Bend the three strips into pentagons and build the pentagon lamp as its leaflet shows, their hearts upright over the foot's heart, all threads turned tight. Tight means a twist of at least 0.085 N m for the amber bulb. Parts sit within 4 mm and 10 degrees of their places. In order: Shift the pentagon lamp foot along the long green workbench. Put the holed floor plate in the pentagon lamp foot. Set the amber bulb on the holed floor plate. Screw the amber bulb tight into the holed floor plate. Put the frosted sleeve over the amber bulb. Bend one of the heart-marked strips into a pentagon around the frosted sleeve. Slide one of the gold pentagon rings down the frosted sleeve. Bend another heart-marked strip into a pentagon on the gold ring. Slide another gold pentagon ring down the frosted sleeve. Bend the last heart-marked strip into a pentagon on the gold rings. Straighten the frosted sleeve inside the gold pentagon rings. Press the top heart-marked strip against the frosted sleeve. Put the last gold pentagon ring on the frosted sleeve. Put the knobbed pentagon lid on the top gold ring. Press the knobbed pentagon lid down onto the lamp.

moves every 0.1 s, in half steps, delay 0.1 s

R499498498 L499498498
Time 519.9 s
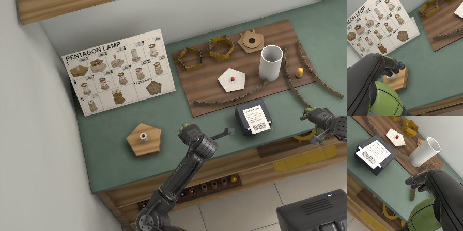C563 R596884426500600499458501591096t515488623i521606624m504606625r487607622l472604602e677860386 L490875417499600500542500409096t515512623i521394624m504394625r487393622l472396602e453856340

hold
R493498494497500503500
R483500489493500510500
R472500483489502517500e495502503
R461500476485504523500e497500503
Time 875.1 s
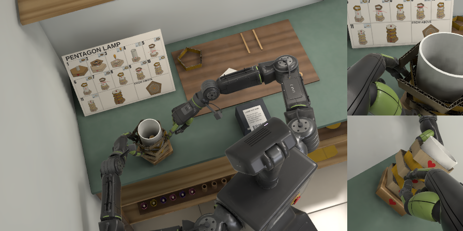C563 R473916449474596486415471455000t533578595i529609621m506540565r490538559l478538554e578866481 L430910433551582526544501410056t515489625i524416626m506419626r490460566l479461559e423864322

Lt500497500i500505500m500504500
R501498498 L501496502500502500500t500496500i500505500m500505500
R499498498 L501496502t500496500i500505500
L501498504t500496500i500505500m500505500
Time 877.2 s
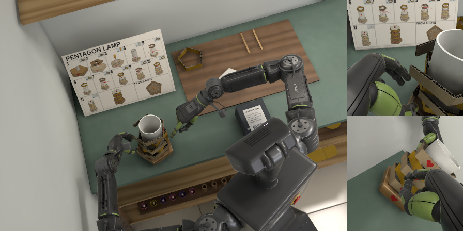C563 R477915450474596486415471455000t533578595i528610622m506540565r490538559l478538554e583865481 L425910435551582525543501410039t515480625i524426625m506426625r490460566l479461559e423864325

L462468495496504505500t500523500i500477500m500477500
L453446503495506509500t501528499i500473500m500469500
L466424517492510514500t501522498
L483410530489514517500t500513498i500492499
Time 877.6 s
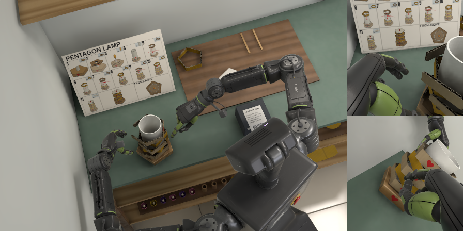C563 R477915450474596486415471455000t533578595i528610622m506540565r490538559l478538554e583865481 L418902435548585521540500408089t515504625i524400626m506400626r490460566l479461559e422859329

L490408535488514519500t500505499i500496499
L494410536490512520500e502444565
L499412539490512520500e507440567
L512414543490514520500e514438571
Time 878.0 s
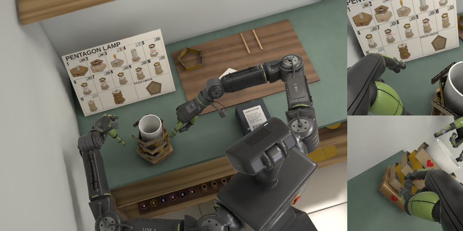C563 R477915450474596486415471455000t533578595i528610622m506540565r490538559l478538554e583865481 L415880443536593508530497405096t515512623i524394624m506394626r490460566l479461559e422847343

L526422545490514520500
L547438545492514521500
L572468538492514521500
L586502521492514521500
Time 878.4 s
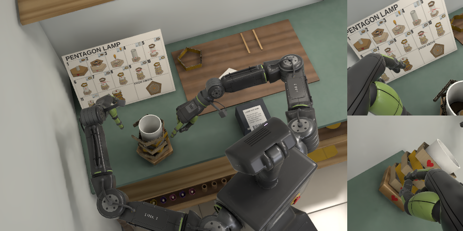C563 R478915450474596486415471455000t533578595i528610622m506540565r490538559l478538554e583865481 L424868453521598498520493402096t515512623i524394624m506394626r490460566l479461559e427837356

L585528502494512521500
L577544485494512519500e499498498
L570552475494514519500
L557548471495512515500
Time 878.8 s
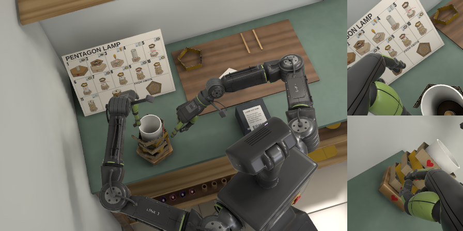C563 R478915450474596486415471455000t533578595i528610622m506540565r490538559l478538554e583865481 L439875452507599492513491401096t515512623i524394624m506394626r490460566l479461559e427836356

L542540471497508512500
L525522478498506508500
L512510489
hold
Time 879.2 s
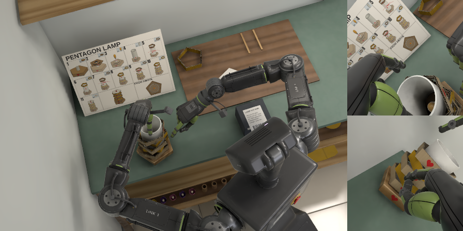C563 R478915450474596486415471455000t533578595i528610622m506540565r490538559l478538554e583865481 L446883447498599490508490401096t515512623i524394624m506394626r490460566l479461559e426838354

hold
hold
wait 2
L499496498
hold
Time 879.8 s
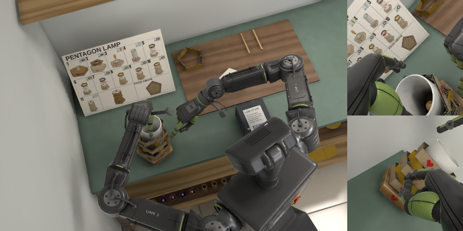C563 R478915450474596486415471455000t533578595i528610622m506540565r490538559l478538554e583865481 L446883447499599490508490401096t515512623i524394624m506394626r490460566l479461559e426838354

hold
L499498496
hold
hold
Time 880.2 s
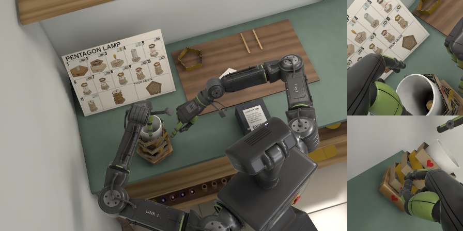C563 R478915450474596486415471455000t533578595i528610622m506540565r490538559l478538554e583865481 L446883447499599490508490401096t515512623i524394624m506394626r490460566l479461559e426838354

L504500493
L506506487
L503518488502498501500
L502526494t500495501i500505501m500506500
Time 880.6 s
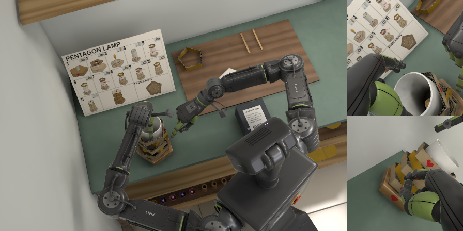C563 R478915450474596486415471455000t533578595i528610622m506540565r490538559l478538554e583865481 L446885445498600490509491401096t515512623i524394624m506394626r490460566l479461559e425839352

L501528498500500500500t500489501i500512501m500512500
L502522499t500487501i500513501
L502510499t500494500i500504500m500509500
Lt500499500m500500499
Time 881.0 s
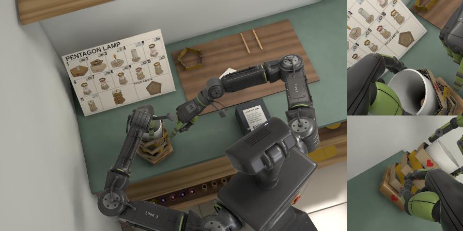C563 R478915450474596486415471455000t533578595i528610622m506540565r490538559l478538554e583865481 L446889445498600490509491401083t515503624i524405625m506404625r490460566l479461559e425841352

Lt500494501i500501500m500501500r500500499
Lt500489502i500505501m500503500r500500497l500500497
L501500498t500489502m500505501
Lt500489501i499506501m500507500r500500497l501500497
Lr500500497l501499498
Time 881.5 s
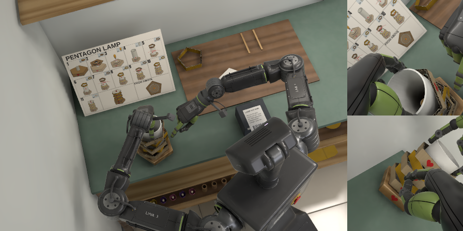C563 R478915450474596486415471455000t533578595i528610622m506540565r490538559l478538554e583865481 L446889445498600490509491401082t515501625i524405626m506404625r490460563l479461556e425841352

Ll501499498
Lr500500497l500500498
Li500505500r500500497l500500498
hold
L501500496m500505500r500499497l500499498
L500500494
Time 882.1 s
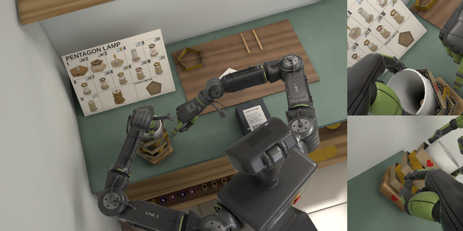C563 R478915450474596486415471455000t533578595i528610622m506540565r490538559l478538554e583865481 L446890445498600490509491401082t515502624i524406625m506404625r491460559l479460553e425841352

L498500491502500499500
L499500489504500499500m500506500r499499499l500499499
L497500489504500499500
L499500489504500499500
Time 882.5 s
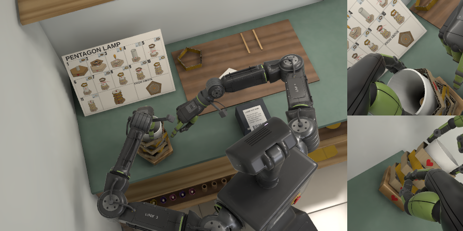C563 R478915450474596486415471455000t533578595i528610622m506540565r490538559l478538554e583865481 L446890444499600492509492401082t515501624i524406625m506404625r490459557l478459552e424842350

L501498490504500499500t501489501r500498499e497496489
L500498492
L500500492504500499500
L500500492504500499500
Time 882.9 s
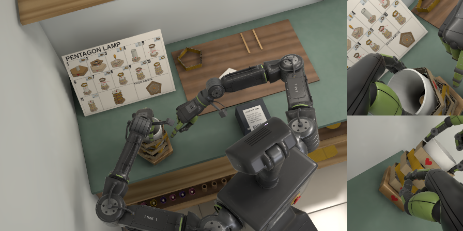C563 R478915450474596486415471455000t533578595i528610622m506540565r490538559l478538554e583865481 L446890442499600495508495400082t515501624i524406625m506404625r490457556l478458551e423842347

L498500491504500499500
L500500492504500499500
L500500492504500499500
L500500494
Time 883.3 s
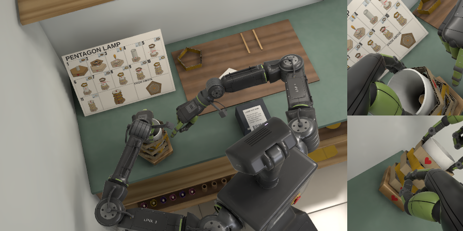C563 R478915450474596486415471455000t533578595i528610622m506540565r490538559l478538554e583865481 L446890441500600499508499400082t516501624i524406625m506404625r490457556l478458551e423843344

L502498494502500501500
L501498496
hold
hold
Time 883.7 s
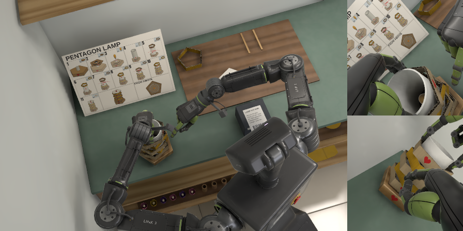C563 R478915450474596486415471455000t533578595i528610622m506540565r490538559l478538554e583865481 L446890441500600500509500400082t516501624i524406625m506404625r490457556l478458551e423843343

R496480486502498501500
R490466472
R483468472
R479478479e474490503
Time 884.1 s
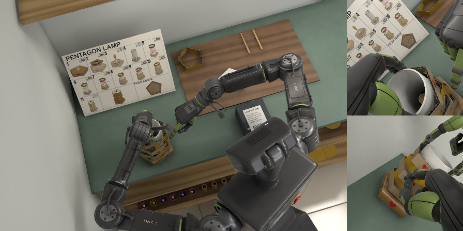C563 R475910446474596486416471454000t533578595i528610622m506540565r490538559l478538554e580863482 L446890441500600500509500400082t516501624i524406625m506404625r490457556l478458551e423843343

R481490492e479492502
R489496503
R496498507
R502498509 Lt499489501
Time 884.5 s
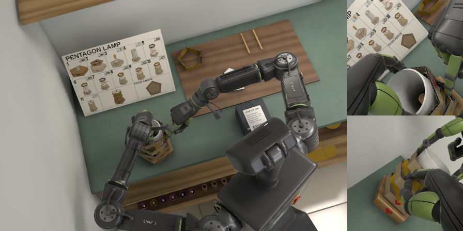C563 R472909446474596486416471454000t533578595i528610622m506540565r490538559l478538554e577862482 L445890441500600500509500400082t516501624i524406625m506404625r490457556l478458551e423843343

R503498509
R502498509
R500498506
R500498506
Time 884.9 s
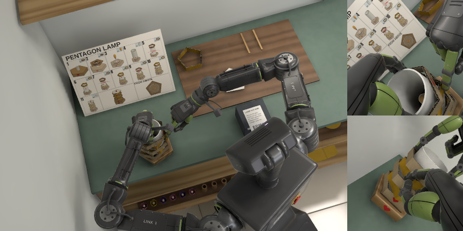C563 R472909448474596486416471454000t533578595i528610622m506540565r490538559l478538554e578862482 L446890441500600500509500400082t515501624i524406625m506404625r490457556l478458551e423843343

R502498509
R502498509
hold
hold
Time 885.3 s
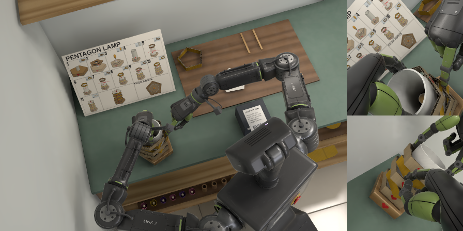C563 R473909450474596486416471454000t533578595i528610622m506540565r490538559l478538554e578862482 L446890441500600500509500400082t515501624i524406625m506404625r490457556l478458551e423843343

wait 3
R499498498
hold
Ri500499500
hold
Ri500500499
R503498497500502500500 Lt501490501i499505501
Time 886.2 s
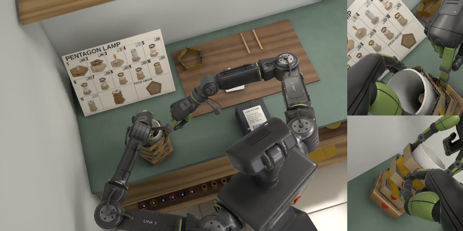C563 R472909450474596486416471454000t533578595i528609622m506540565r490538559l478538554e578862482 L446890441500600500509500400082t515501624i524406625m506404625r490457556l478458551e423843343

R517500491500512500500
R530502484500524500500
R531506472500530500500
R526508460500532500500
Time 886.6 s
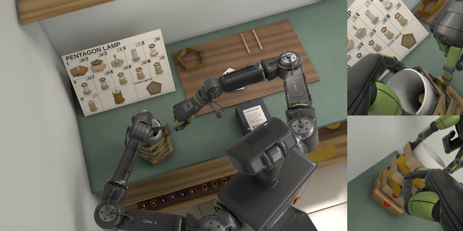C563 R476909448473596489411471465000t533578595i529610621m506540565r490538559l478538554e583860482 L446890441500600500508500400082t515501624i524406626m506404625r490457556l478458551e423843343

R520510452500534500500
R517510451499536502500
R510510451501536502500
R503510453502534501500
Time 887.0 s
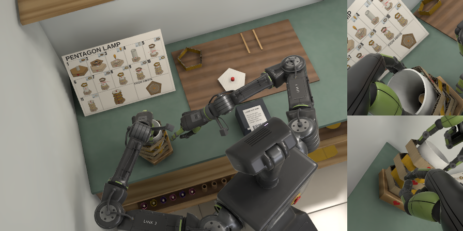C563 R481912438471596496405471489000t533578595i529610621m506540565r490538559l478538554e584872479 L445890441500600500509500400082t515501624i523406626m506404625r490457556l478458551e423843343

R491508460500532500500
R479508465499528502500e444546479
R474508469501522502500
R474506476502518501500
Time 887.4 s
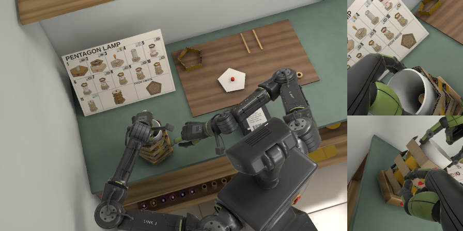C563 R478914430470595503405470510000t533578595i529610621m506540565r490538559l478538554e574882475 L446890441500600500508500400082t515501624i523406626m506404625r490457556l478458551e423843343

R480504490
R489500503500504500500
R495498509
R496498507
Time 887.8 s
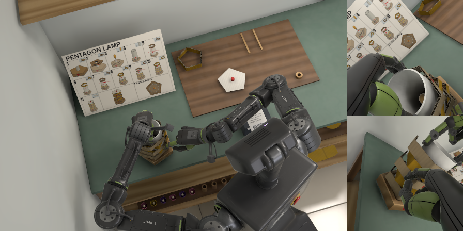C563 R474915429471595505406470517000t533578595i529610621m506540565r490538559l478538554e569885473 L445890441500600500508500400082t515501624i523406626m506404625r490457556l478458551e423843343

R496498507
R496498505
hold
hold
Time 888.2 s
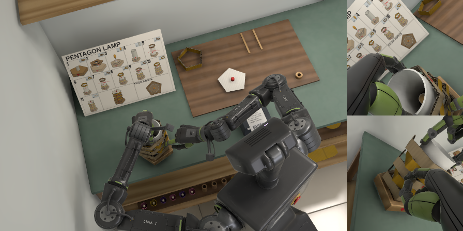C563 R473915430471595505406470516000t533578595i529610621m506540565r490538559l478538554e569884473 L445890441500600500508500400082t515501624i523406626m506404625r490457556l478458551e423843343

hold
hold
Lt500492501i500504501m501505501
Lt500497500i500502500m500502500
Lt500501500i500499500m500499500
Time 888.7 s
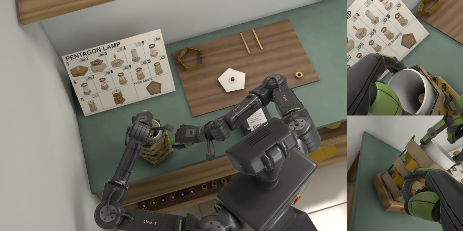C563 R473915430471595505406470516000t533578595i529610621m506540565r490538559l478538554e569884473 L445890441500600500509500400082t515502624i524405626m506404625r490457556l478458551e423843343

Lt500503500i500497500m500497500
Lt500503500i500496500m500496500
hold
L502496499t500504500i500496500m500496500r500501502l500501503
R510496495501498498500 L502480499t500507499i500494499m500494500r500502506
